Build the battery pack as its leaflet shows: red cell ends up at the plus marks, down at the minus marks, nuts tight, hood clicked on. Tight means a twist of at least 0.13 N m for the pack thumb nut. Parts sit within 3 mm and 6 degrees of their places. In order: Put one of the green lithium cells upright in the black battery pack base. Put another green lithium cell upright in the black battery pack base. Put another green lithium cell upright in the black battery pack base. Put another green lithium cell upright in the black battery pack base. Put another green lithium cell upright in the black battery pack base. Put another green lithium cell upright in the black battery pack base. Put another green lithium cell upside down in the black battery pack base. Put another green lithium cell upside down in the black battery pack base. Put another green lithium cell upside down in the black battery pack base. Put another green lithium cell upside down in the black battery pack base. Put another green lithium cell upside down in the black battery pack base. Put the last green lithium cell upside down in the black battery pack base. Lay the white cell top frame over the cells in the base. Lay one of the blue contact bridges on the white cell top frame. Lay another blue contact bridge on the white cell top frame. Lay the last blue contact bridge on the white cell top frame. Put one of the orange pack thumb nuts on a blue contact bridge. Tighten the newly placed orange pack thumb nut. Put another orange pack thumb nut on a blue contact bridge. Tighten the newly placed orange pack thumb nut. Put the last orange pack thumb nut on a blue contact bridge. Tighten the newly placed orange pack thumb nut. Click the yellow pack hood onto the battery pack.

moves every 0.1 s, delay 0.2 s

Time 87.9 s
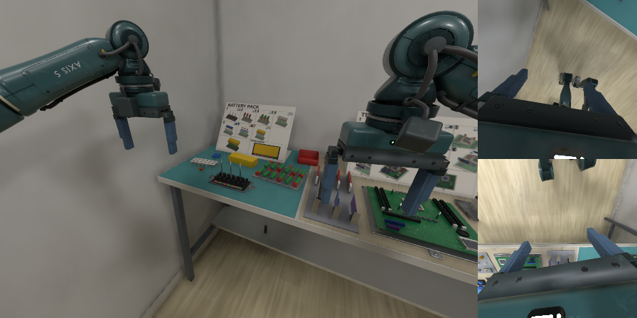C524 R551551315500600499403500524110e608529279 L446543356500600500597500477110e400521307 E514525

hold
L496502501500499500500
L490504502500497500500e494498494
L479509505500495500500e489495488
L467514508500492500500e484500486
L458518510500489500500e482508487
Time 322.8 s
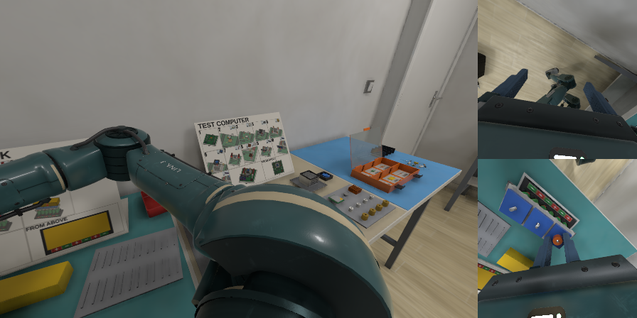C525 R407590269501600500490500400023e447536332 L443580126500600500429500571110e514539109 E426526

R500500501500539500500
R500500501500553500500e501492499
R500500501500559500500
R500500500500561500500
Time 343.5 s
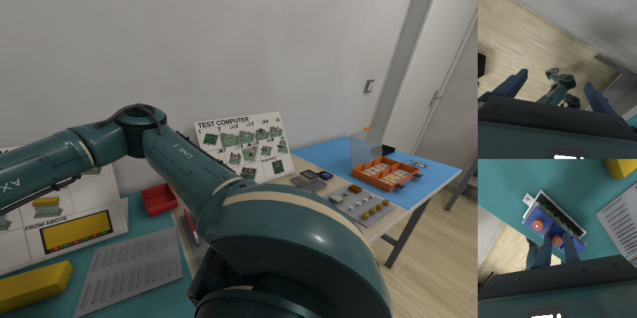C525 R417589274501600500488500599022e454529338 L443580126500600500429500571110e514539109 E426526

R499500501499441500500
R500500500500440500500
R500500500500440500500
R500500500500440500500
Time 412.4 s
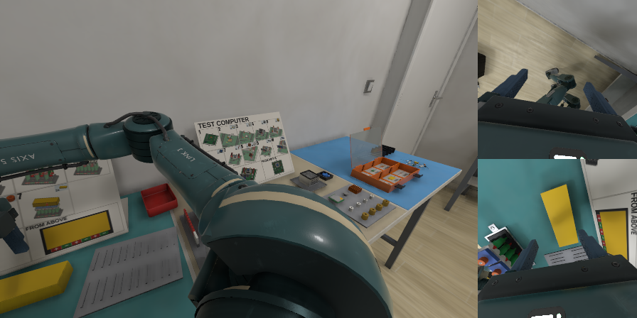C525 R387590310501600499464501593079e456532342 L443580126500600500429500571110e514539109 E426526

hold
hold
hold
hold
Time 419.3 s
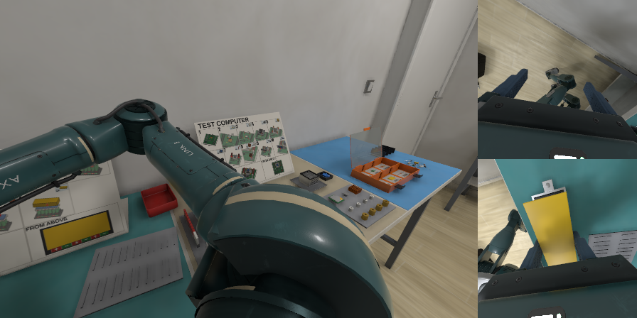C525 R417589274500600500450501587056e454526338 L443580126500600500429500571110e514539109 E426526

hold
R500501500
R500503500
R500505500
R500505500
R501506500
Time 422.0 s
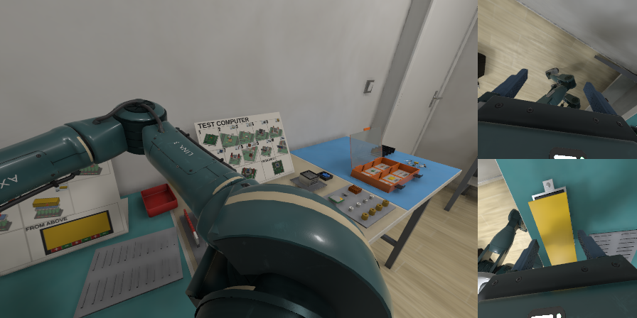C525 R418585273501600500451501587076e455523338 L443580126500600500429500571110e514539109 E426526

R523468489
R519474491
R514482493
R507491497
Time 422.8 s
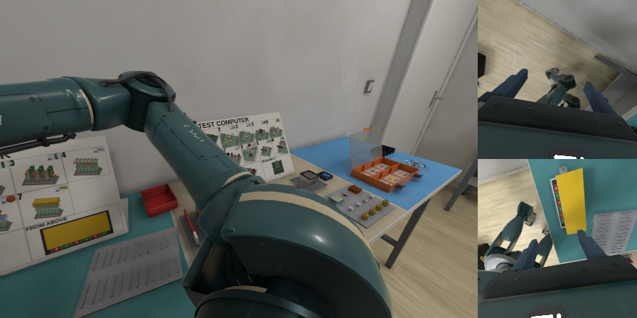C525 R431567267501600500450500587076e459514336 L443580126500600500429500571110e514539109 E426526

hold
hold
hold
hold
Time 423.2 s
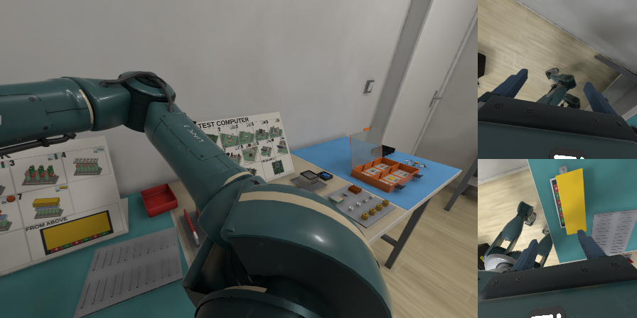C525 R431567267501600500450501587076e459514337 L443580126500600500429500571110e514539109 E426526

hold
hold
hold
hold
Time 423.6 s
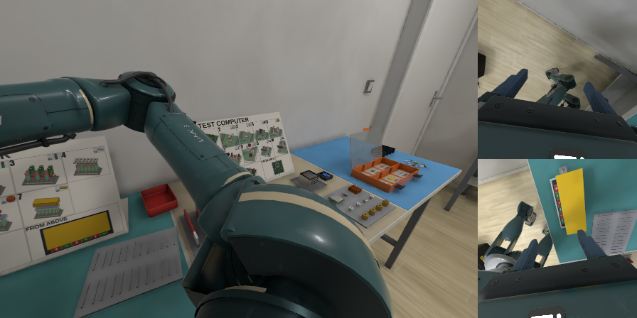C525 R430567267501600500450501587076e459514336 L443580126500600500429500571110e514539109 E426526

done
